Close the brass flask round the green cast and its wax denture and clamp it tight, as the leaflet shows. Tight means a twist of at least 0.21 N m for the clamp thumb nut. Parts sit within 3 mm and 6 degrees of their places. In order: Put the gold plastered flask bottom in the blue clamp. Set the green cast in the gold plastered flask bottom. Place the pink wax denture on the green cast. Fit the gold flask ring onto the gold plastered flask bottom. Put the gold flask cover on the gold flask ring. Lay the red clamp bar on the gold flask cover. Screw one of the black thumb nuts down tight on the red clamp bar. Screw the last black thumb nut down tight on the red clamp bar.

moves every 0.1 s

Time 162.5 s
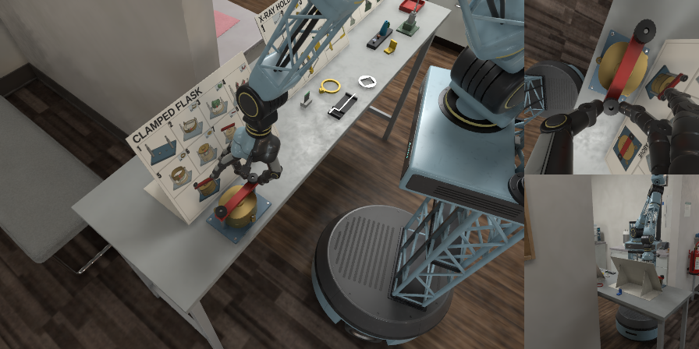C556 R494702388491600496409494541023t500475676i530597676m500521678r470600675e551532367

R500500498498545498500e505510467
R500500498498544497500
R499500498498543497500
R499500499498543498500
R499500499498542498500e503514472
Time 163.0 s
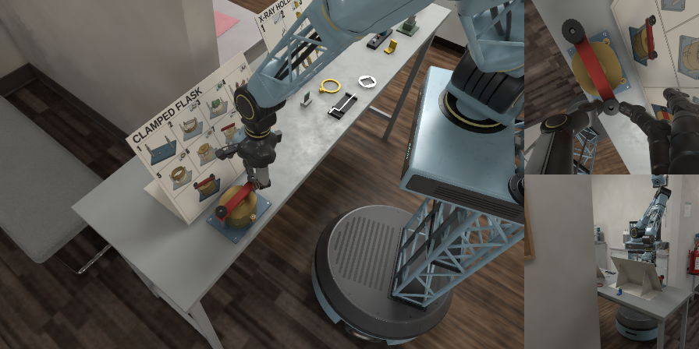C556 R495702387493600498469500595023t500475676i530595676m500521677r470600675e553538352

R499500499498542497500
R499499499498542497500
R499500499498542498500e501515477
R499500499498542498500
R499500499498543498500e501515480
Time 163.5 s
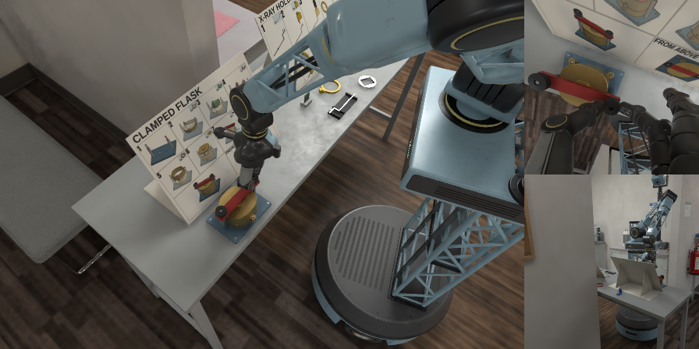C556 R495702387497600498547503588023t500475676i530595676m500522677r470600675e554546338

R499500500497543497500
R499500500497543497500e499515484
R500500500498539498500t500505498m500492498
R500500500499529499500t500501500m500499500
R500500500499518499500t500499500m500501500
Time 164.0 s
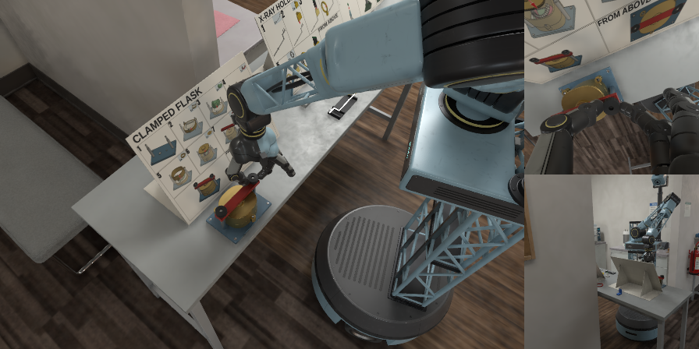C556 R495702387498600496592503540024t500475676i530595676m500522678r470600675e554553331

hold
Rt500499500m500501500
Rt500499500
R500500501t500495500m500504500
Rt500494500i500515492m500506500r500512493
Rt500496499i500519489m500505500r500515491
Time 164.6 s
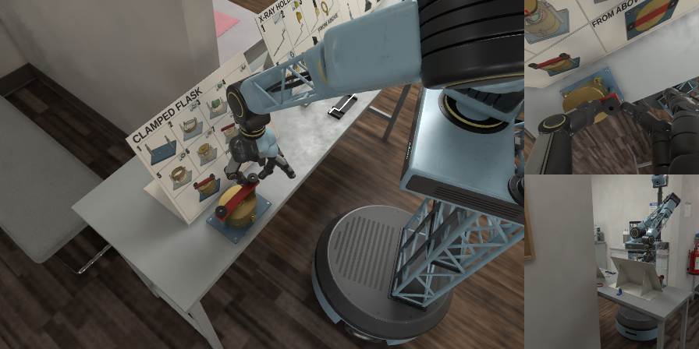C556 R494702387499600496593503537033t500471676i530597675m500526678r470601674e554553330

R500500500500499500500i500519489r500514491
R500500500500492501500i500516489r500509493e500499500
R500500500501481501500i500512491r500506495
R501500500502469502500i500508493r500506495
R500499500502461502500r500505496e501487514
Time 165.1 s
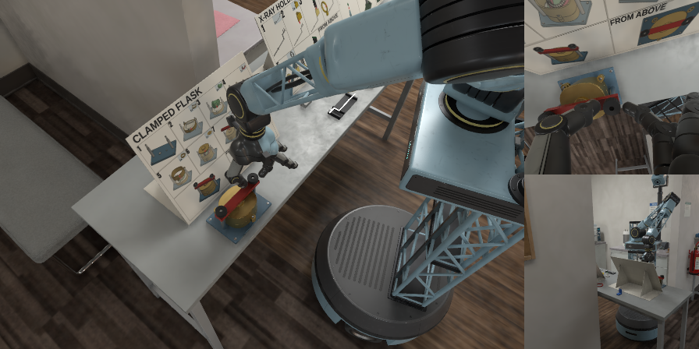C556 R494703387498600497580503560037t500469675i530622660m500529678r470614666e554551332

R500499501502458503500i500503497r500506495e501487515
R500500500502457503500i500504497
R501500500502457502500i500504496r500505496
R500499501502458502500i500503497r500505496e499486519
R500499501502458503500i500501499r500505496
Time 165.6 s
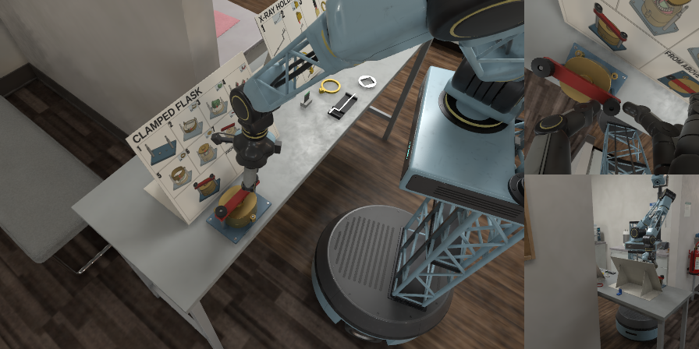C556 R494702387495600498511502599037t500469675i530625657m500529678r470619662e554544342

R500500500502458503500r500505495
R501500500502458502500r500504496e498487523
R500500500502458502500r500504496
R500499499502458503500e498488526
R500499501502457503500
